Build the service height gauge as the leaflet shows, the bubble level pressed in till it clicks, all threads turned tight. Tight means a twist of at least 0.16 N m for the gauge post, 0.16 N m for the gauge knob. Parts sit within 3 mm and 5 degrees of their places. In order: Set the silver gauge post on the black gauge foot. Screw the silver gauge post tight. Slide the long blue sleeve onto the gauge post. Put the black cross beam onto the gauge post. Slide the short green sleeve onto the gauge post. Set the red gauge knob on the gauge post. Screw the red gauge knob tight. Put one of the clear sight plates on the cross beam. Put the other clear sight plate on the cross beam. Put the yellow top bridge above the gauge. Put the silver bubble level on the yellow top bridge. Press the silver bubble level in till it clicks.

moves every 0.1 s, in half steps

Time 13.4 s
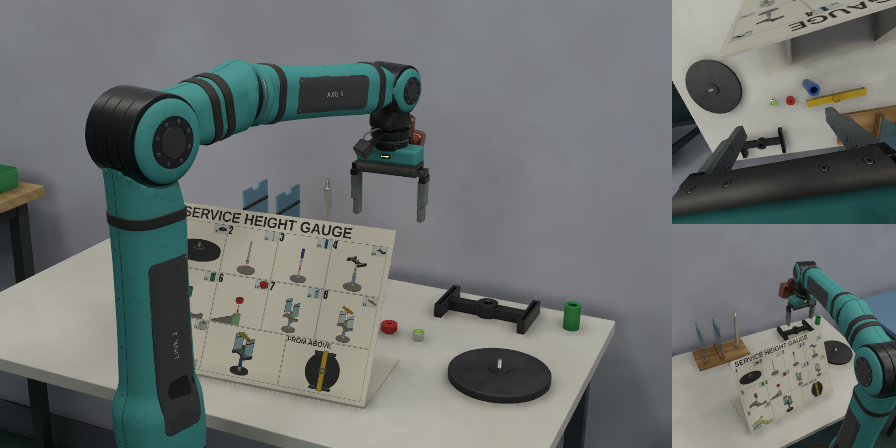C519 R524643674500600500408500540110

R499498498
E496511
E487536
E476568
E467592
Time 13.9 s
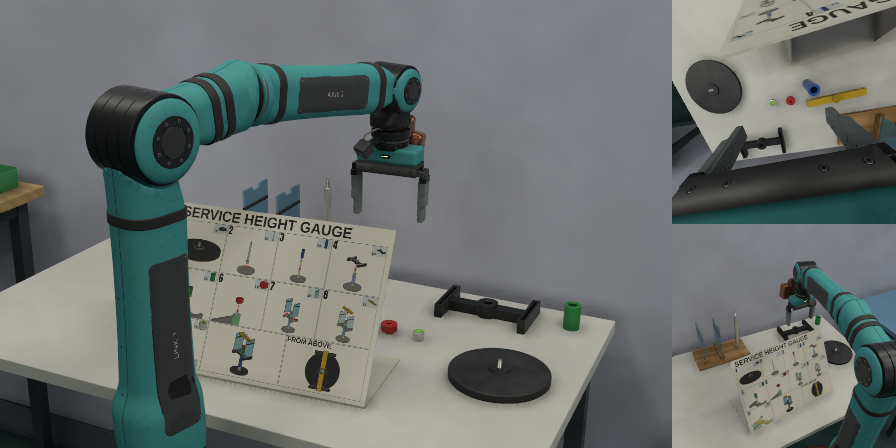C519 R524643674500600500408500540110

E465596
E472577
hold
hold
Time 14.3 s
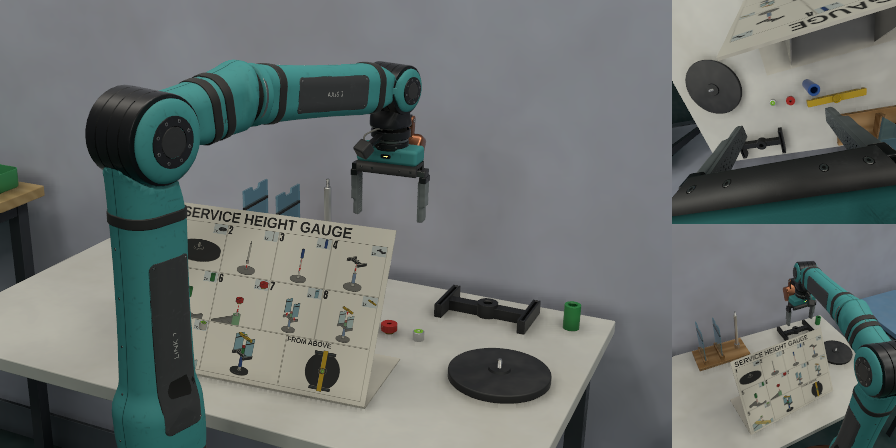C519 R524643674500600500408500540110

hold
hold
hold
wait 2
R491494493
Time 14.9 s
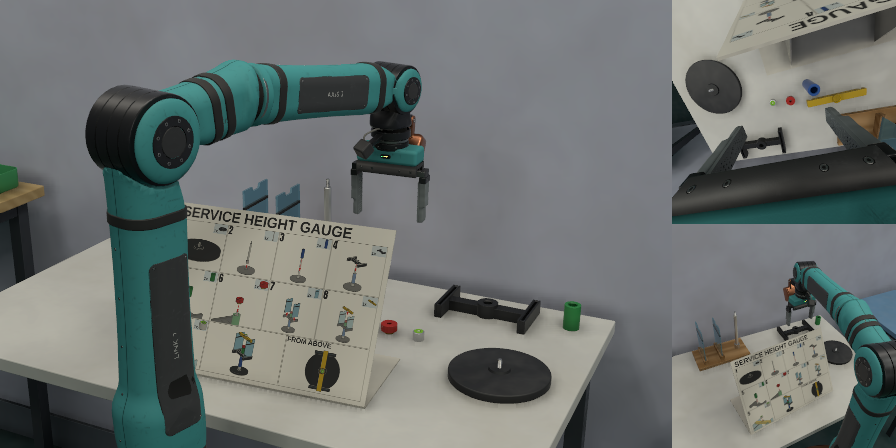C519 R524643674500600500408500540110

R480488485
R461476471
R444466457
R427454442
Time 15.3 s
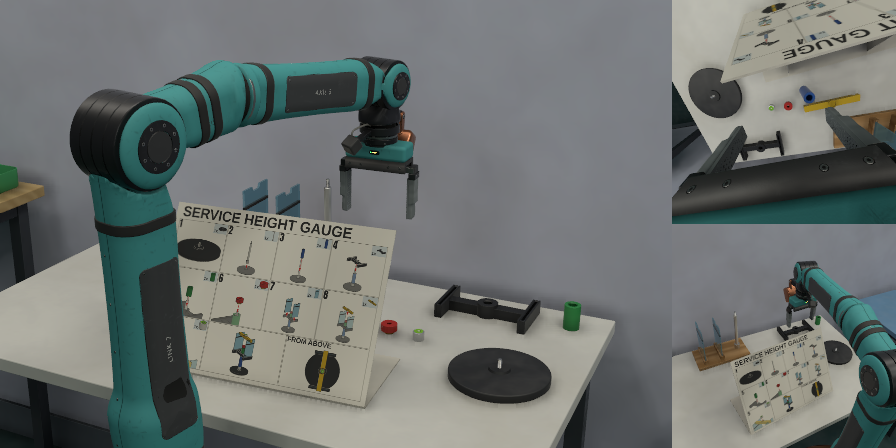C519 R517639669500600500408500540110

R413448431500496500500
R404448424500488500500
R399450422500478500500
R398456421500470500500
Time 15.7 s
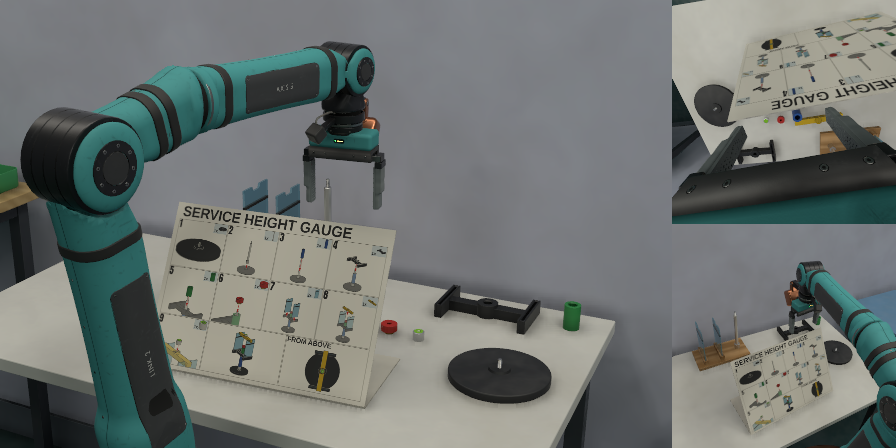C519 R501630656501600500405500532110

R400460420500466500500
R409466426501470502500
R421472436499478502500
R444478455498488502500
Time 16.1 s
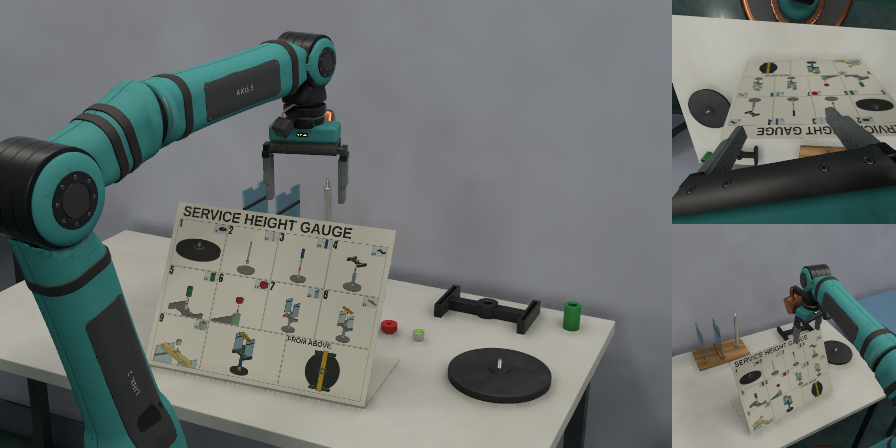C519 R486625644500600500401500516110

R462484470
R481490483
hold
hold
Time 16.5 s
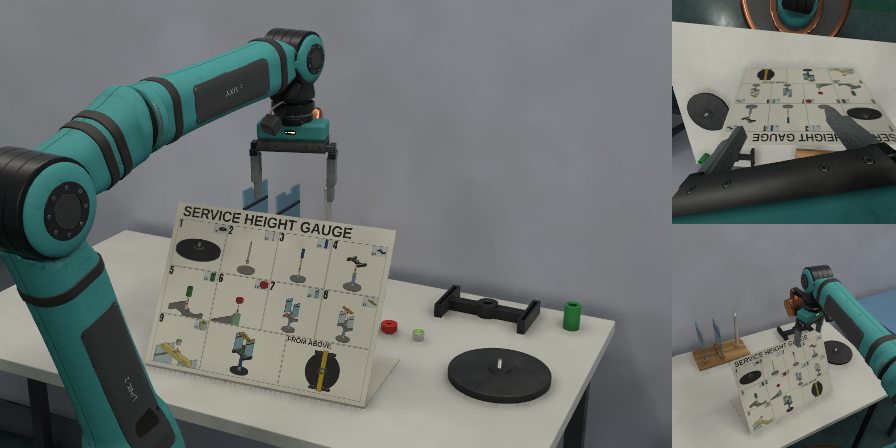C519 R483623641500600500401500515110

hold
hold
hold
R498498498
R498496498
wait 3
R501500508
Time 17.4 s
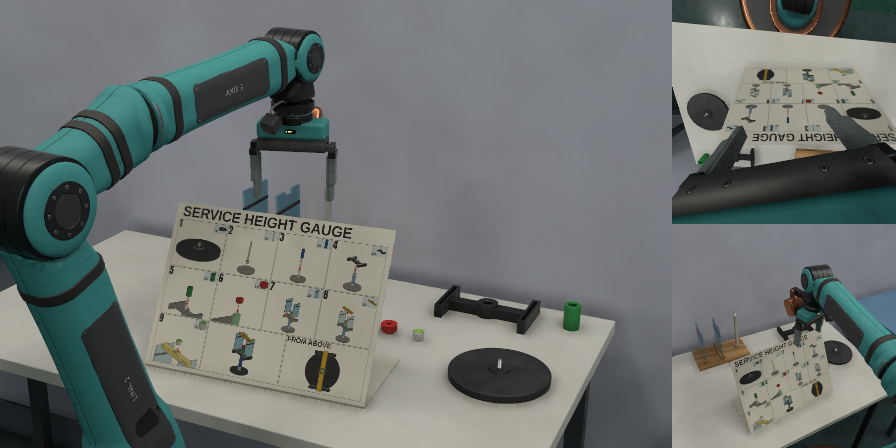C519 R482623641500600500401500515110

R501504522
R505508546
R509512569500498500500
R511518595500496500500
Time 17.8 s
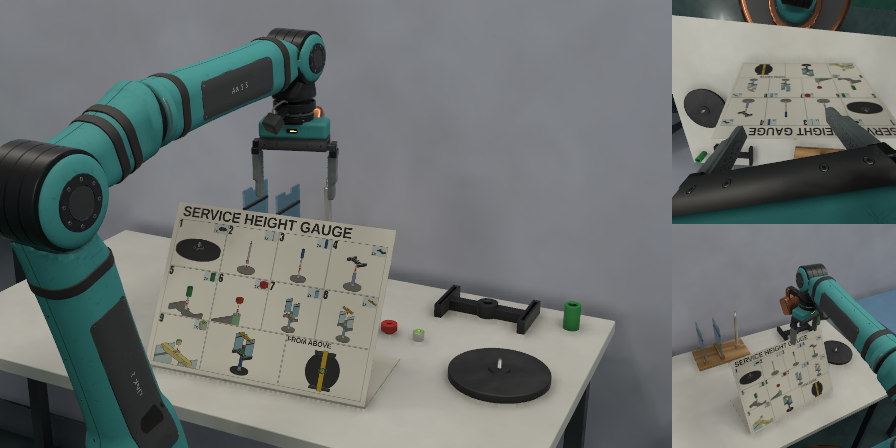C519 R483624648500600500401500515110

R511522614500494500460
R512524626502492500460
R513524627502492500460
R512522629502490500466
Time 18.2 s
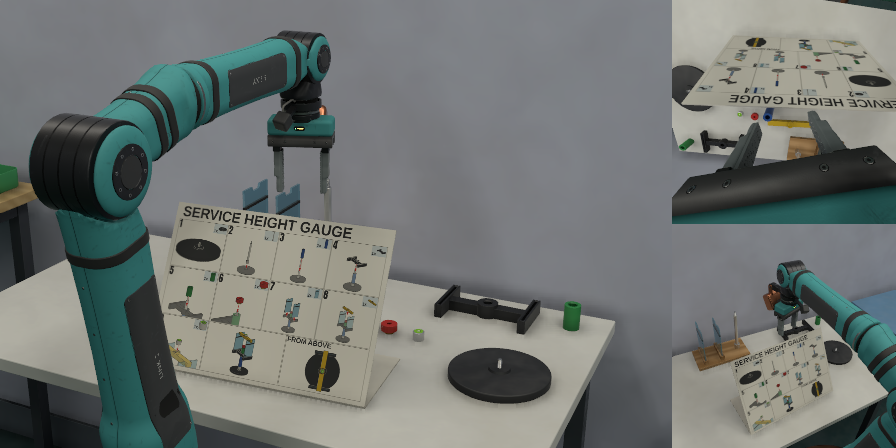C519 R486628669500600500401500511058

R512520627502490500500
R515518629502492500500
R516518629
R517518629
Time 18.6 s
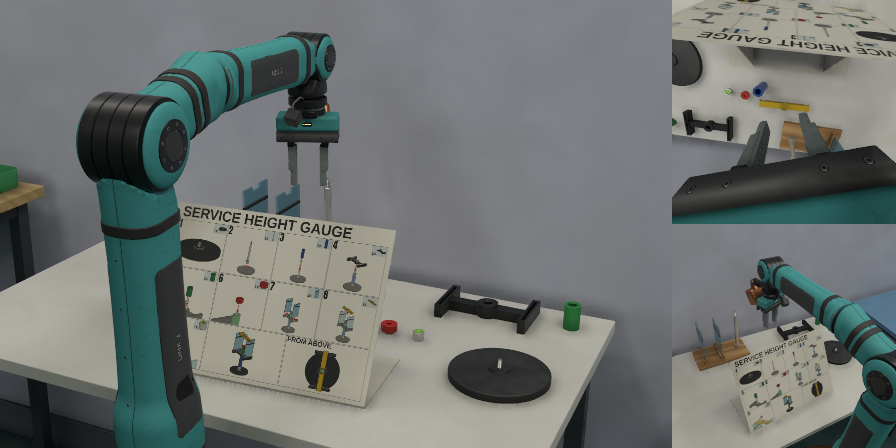C519 R488632691500600500400500506042

R518518629
R518516629
R518516627
R520516627
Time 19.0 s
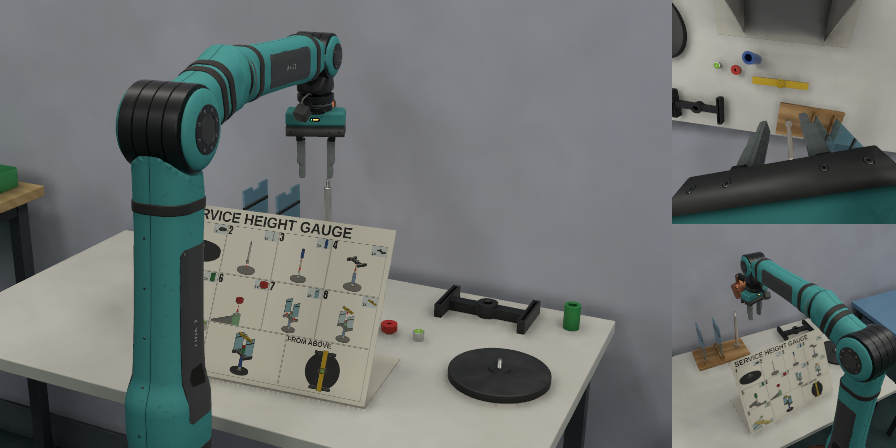C519 R491635714500600500400500506042

R520518627
R520518623
R517520615
R516518593
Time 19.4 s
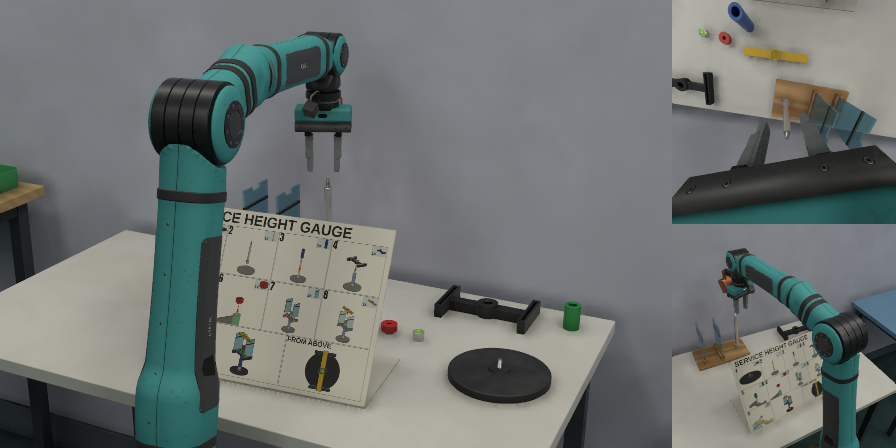C519 R495639735500600500400500506042

R512518571
R506518540
R501518518
R500514502
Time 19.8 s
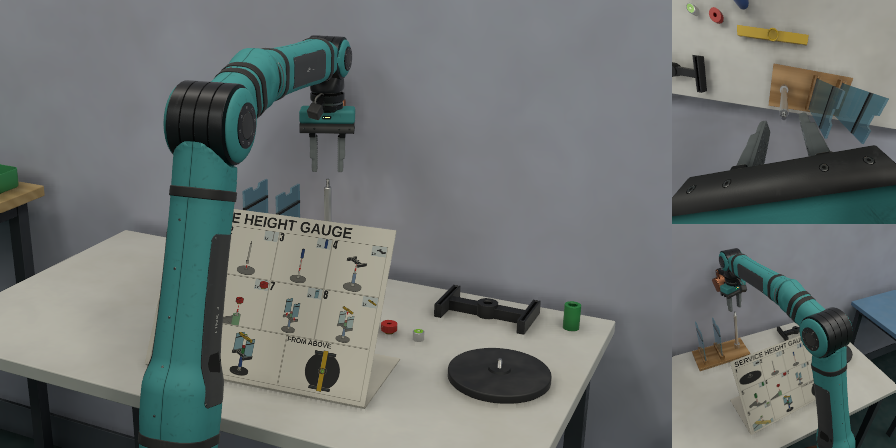C519 R496643745500600500400500506042

R500506498
hold
hold
hold
R500508498
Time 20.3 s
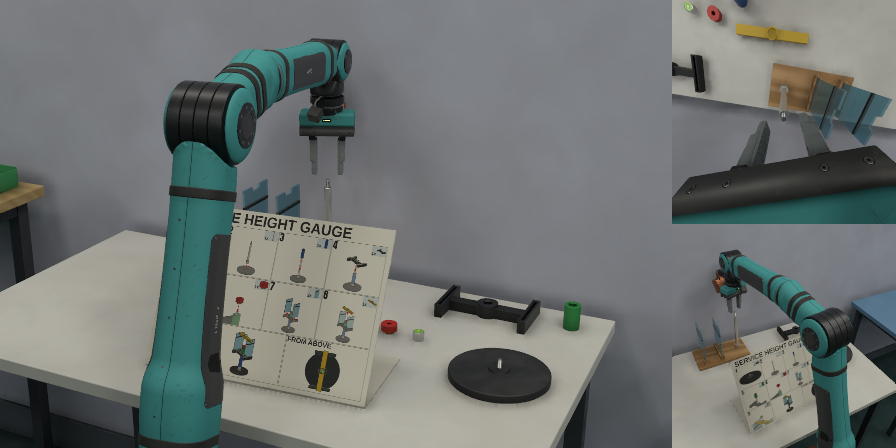C519 R496644745500600500400500506042

R500520498
R500544498
R500564498
R500580498
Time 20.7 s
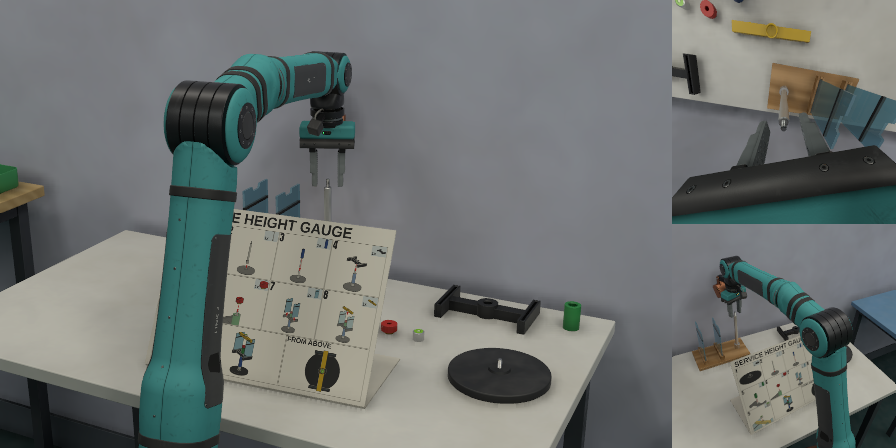C519 R496652745500600500400500506042

R500582498
R500566498
R500544498
R500522498
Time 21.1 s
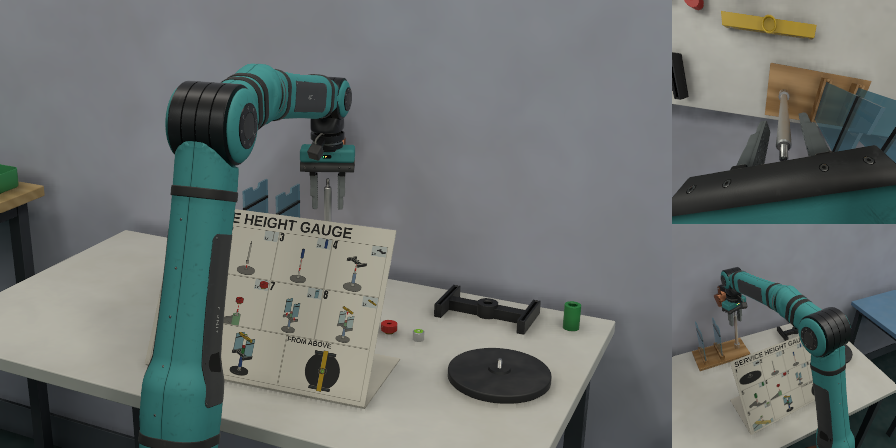C519 R496663745500600500400500506042

R500510498
hold
hold
R500498498500500500460
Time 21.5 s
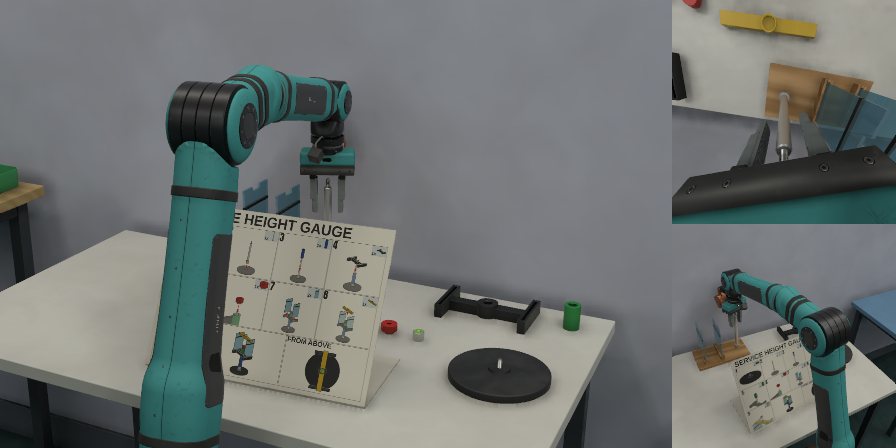C519 R496664745500600500400500506040

R500498498500500500460
R500498498500500500471
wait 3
R500488498
R500478498
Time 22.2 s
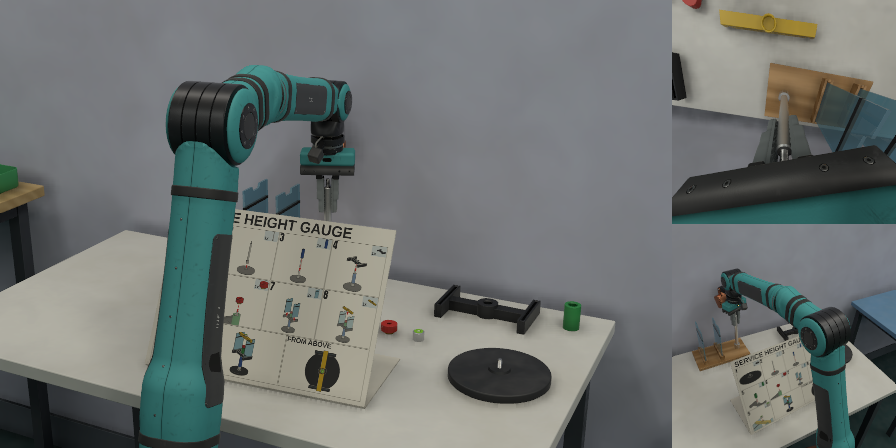C519 R496664745500600500400500506015

R500456498
R500442496
R507434486500498500500
R518438473500496500500
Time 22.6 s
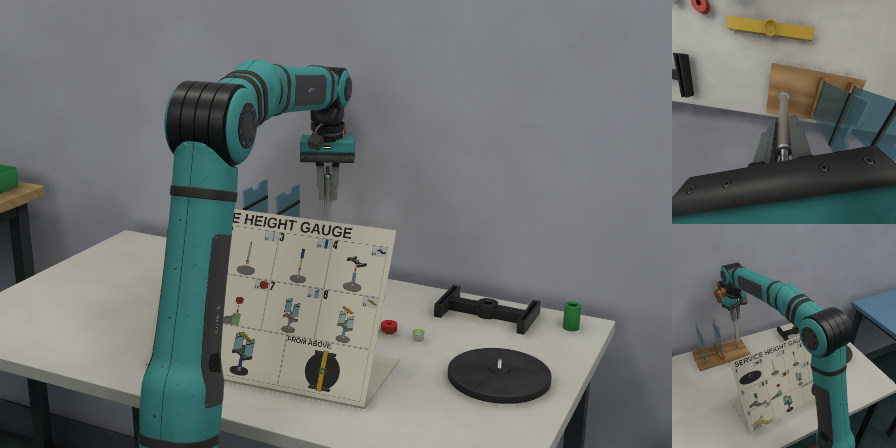C519 R497656745500600500400500506015

R537446446500492500500
R554454423500486500500
R568464403500476500500
R572476397500466500500
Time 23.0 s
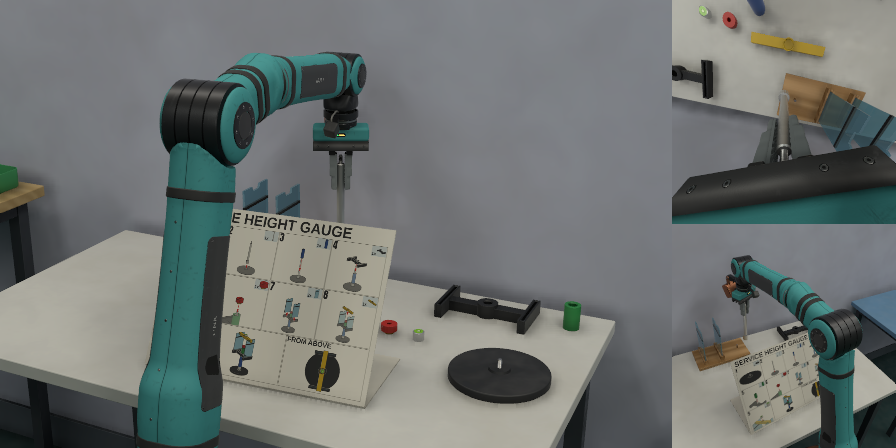C519 R505648734500600500400500498015

R570484399500460500500
R565488404500456500500
R560492411500454500500
R558494416498454498500
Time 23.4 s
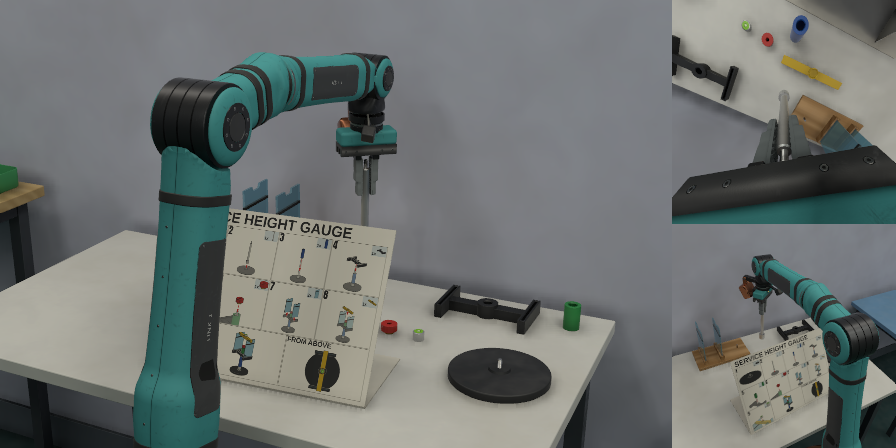C519 R516646717499600501404500473015

R556496418499454498500
R557496418498454499500
R558498416500454500500
R558500418500454500500
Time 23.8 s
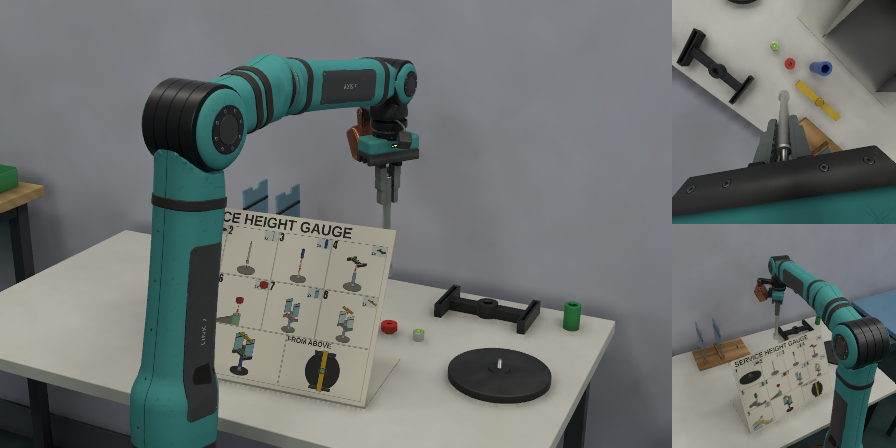C519 R526646703500600500415500448015

R557500418500456500500
R556498417498456499500
R556502416498456499500
R555502417499454499500
